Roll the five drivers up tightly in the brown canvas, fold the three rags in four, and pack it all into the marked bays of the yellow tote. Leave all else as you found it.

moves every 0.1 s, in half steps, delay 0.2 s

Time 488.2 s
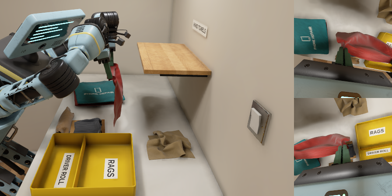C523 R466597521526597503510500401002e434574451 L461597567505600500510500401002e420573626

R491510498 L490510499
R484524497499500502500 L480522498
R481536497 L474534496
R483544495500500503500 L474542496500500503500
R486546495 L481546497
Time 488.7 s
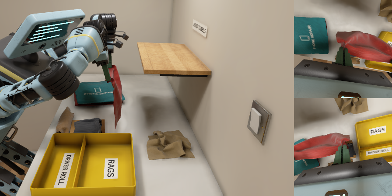C523 R464600521526597502510500401002e434575450 L458600566505600501510500401002e420574628

R493544496 L489544498
R500542497 L497540497500500500500
R507540498 L506538500500500497500
R521536500500500497500 L523534501500500494500
R534532501500500494500e504512498 L537532503501500493500e503510500
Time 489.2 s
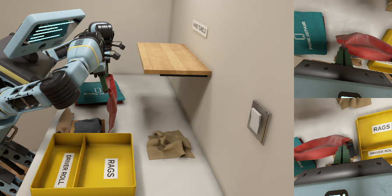C523 R461612520525597503510500401002e435582446 L455612565505600500511500401002e421580632

R541532502501500493500e504512501 L543532503502500491500
R541530502501500493500e506516500 L543532503501500490500
R537532503501500493500e507518501 L540532503501502490500
R536534505499500492500e506516500 L539534505502502491500
R534534503499500492500 L536534505501500493500
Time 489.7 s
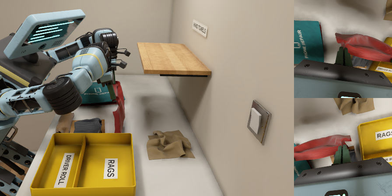C523 R471621520529596503510500401002e437586446 L465621566512599501511500401002e423584632

R534532503501500493500 L534534503499500492500
R536534502501500493500 L534534503501500490500
R536534502501500493500 L537536503501500490500
R533534502501500493500 L537534503501500490500
R534534503501500493500 L534534503502500491500
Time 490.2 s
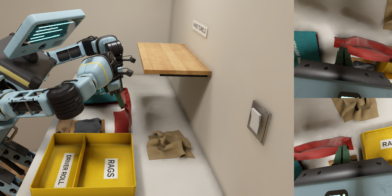C523 R480630521536593504510500401002e439591446 L475630567520598502511500401002e425589632

R534534503501500493500 L534534503502500491500
R533532502501500493500 L534534503499500492500
R527526502501500493500 L529528504499500492500
R520518502500500494500 L520518502
R510510501 L510510501
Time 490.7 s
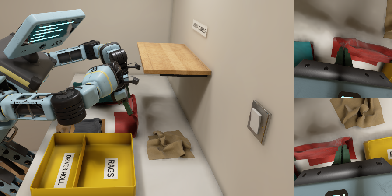C523 R489640522542591505511500401002e441597447 L484639568527596503511500401002e427594631

hold
R500500500
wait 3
R491504498500500503500 L491504498502502501500
R480508496500500506500 L481508497500502506500
R470516495499500510500 L471516496499500510500
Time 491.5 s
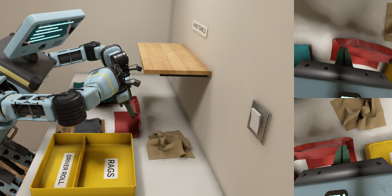C523 R491641523543590504511500401002e441599448 L486641569529596503511500401002e427596631

R464522495498500511500 L466522497499500513500e500504506
R463528497498500514500 L466530497499502513500
R464530495498502514500 L469532496499500513500
R466536497498500514500 L470536498499500513500
R470536498499500513500 L471536496498500514500
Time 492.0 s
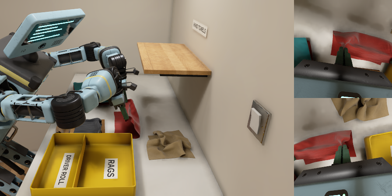C523 R483646522535593504511500401002e441600446 L479646567521598502510500400002e427597632

R471536496499500513500e500512494 L473538498498500514500
R473538498498500514500e500508497 L474538499499500513500e503514500
R476538497498500514500e503516500 L477538499499500513500e501516498
R479536497498500514500e502520501 L480536498499500513500e502518501
R483532498499500513500e501520498 L484534500499502510500
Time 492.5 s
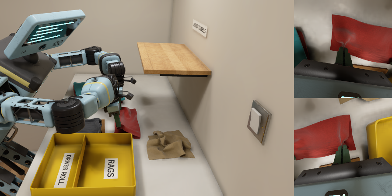C523 R475656520523597502510500401002e441604445 L471656566508600501510500401002e427603633

R487522499501500508500e500510497 L490524499500502506500
R493510499499500504500 L494512500
R498502499
L500500500500500500500
hold
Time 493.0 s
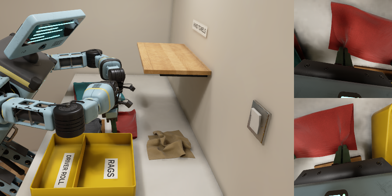C523 R471663520514599502510500400002e441608445 L467664566501600500510500400002e428607632

R500502500
R497508500500500503500 L499504502499500502500
R494512500499498507500 L499508502
R496510499 L500508500
R498506499 L500506500
R498506499 L500502500
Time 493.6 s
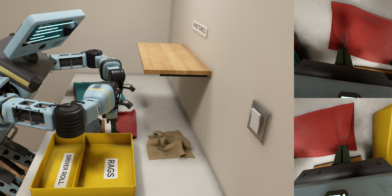C523 R470664520511599501510500401002e441608446 L467664566500600500510500401002e428608633

hold
R498504499
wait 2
R498504499500500500510 L500502500502500501510
R498504496500500500505 L500502503502500501506
R500504494500500503506 L499502507500500500509
R500502494 L498502509
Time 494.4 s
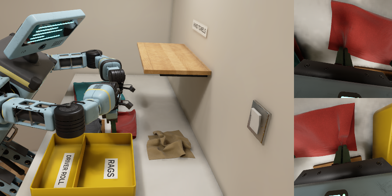C523 R470664520511599501511500401004e441608446 L467665566500600500510500401004e428608632

R500502494500500500505 L499502507500500500510
R500502494 L499502507
R500504494500500500505 L501502508500500500506
R500504494 L501502508
R500502494500500500505 L501502508500500500507
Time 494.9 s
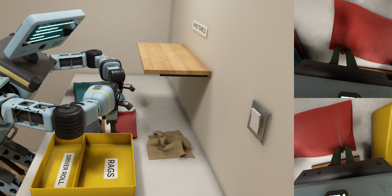C523 R470665519511599502511500401015e441609444 L467665568500600500510500401020e427608634

R501504493 L501502508
R501504493500500500506 L499502507500500500507
R501502493 L499502507
R500502494 L500502506
L500502506
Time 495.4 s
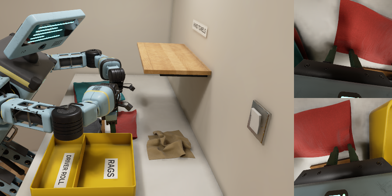C523 R470665517511599502511501401030e440609443 L467665570500600500510500401040e426608636

L500502503
hold
hold
R501490498499500502500 L500490500502498501500
R501474498497502503503 L503478500502498501505
